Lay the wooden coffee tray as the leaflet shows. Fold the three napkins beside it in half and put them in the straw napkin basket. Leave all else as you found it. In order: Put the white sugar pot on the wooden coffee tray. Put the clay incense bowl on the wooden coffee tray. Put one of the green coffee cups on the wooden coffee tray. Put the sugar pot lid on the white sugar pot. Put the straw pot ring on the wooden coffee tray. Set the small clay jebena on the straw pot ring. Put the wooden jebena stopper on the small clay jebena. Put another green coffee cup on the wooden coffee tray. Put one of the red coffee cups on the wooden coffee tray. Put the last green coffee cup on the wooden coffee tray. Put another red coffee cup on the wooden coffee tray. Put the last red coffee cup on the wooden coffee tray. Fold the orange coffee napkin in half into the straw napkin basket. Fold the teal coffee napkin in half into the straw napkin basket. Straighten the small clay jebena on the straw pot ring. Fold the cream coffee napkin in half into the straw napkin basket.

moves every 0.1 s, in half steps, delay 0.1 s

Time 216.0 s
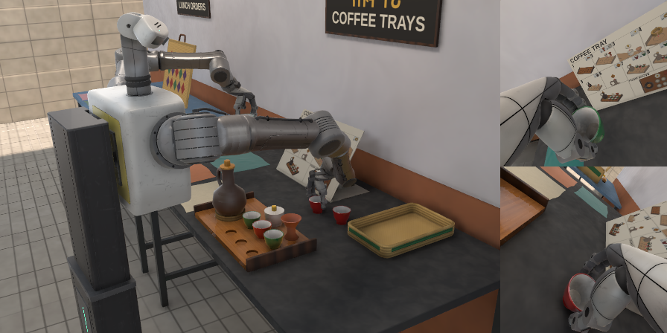C521 R554696667500600501467500594065t512511634i525594636m506590635r489543571e545601572 L490631730501600500431500428049t513483634i526419636m507418635r489453560e385568706

Rt501504500i500496500m500495500 Lt503490499
Rt501504500i500496500m500495500 Lt503490499
Rt501504500i500496500m500495500 Lt503490499
Rt500499500i500496500m501500500 Lt503490499
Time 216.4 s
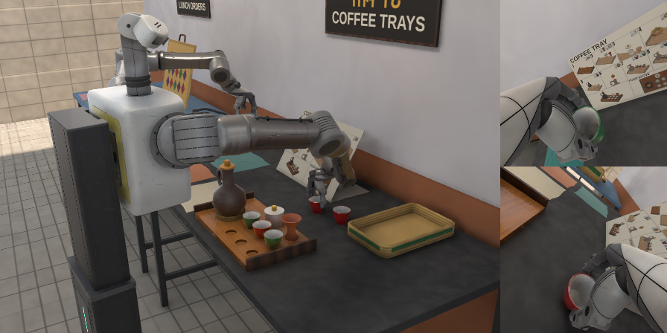C521 R554696667500600501467500594056t513515634i525589636m506585635r489543571e545601572 L490631730501600500431500428049t513483634i526419636m507418635r489453560e385568706

Ri500496500 Lt503490499
Ri500495500m500501500 Lt503490499
Ri500495500 Lt503490499
Ri500494500 Lt503490499
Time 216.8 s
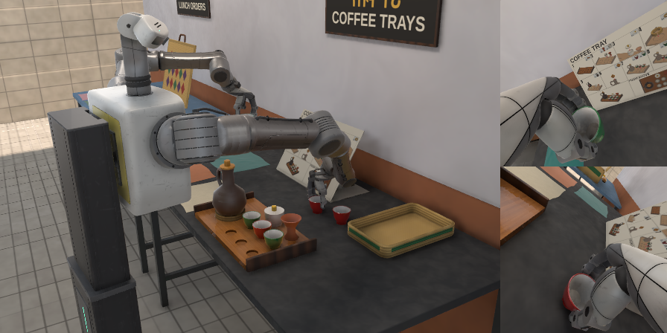C521 R554696667500600501467500594054t513514634i525584636m507585636r489543571e545601572 L490631730501600500431500428049t513483634i526419636m507418635r489453560e385568706

Ri500494500 Lt503490499
Rt500502500i500499499m500499499 Lt503490499m500504499
Rt501507500i500498499m500497499r500500499 Lt503490499
Rt501512499i500497499m500495499r500500497 Lt503490499
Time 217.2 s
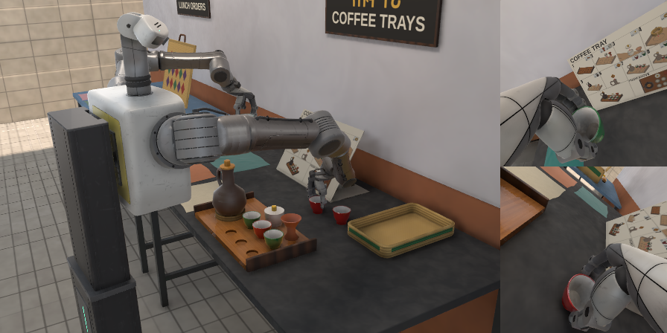C521 R554696667500600501467500594053t512513634i525580635m507584635r489543571e545601572 L490631730501600500431500428049t513483634i526418636m507417635r489453560e385568706

Rt501510500 Lt503491499
Rt500509499i500494499r500500497 Lt503491499
Rt500508499m500496499r500500497 Lt503491499
Rt500508499r500500497 Lt503490499
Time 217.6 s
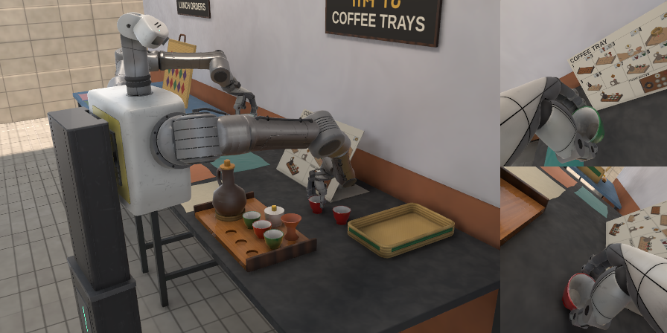C521 R554696667500600501467500594050t513516634i526581635m507583635r489543568e545601572 L490631730501600500431500428049t513483634i526418636m507417635r489453560e385568706

Rt500509499r500500497 Lt503490499
Lt503491499
R499494496t500509500m500497500r500501497 Lt503491499
R496482495t500509500i499495500r500501497 Lt503491499
R496466495500498500500t500509499 Lt503490499
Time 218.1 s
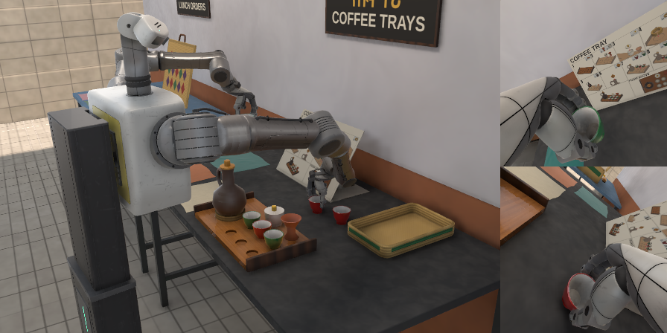C521 R554696667500600501467500594050t513516634i526580635m507582635r489544564e545601572 L491631730501600500431500428049t513483634i526418636m507417635r489453560e385568706

R496444495 Lt503490499
R494430494498496501500t500509499i499494499r500502499 Lt503491499
R488416489498494501500 Lt503491499
R482414483498492501500 Lt503491499
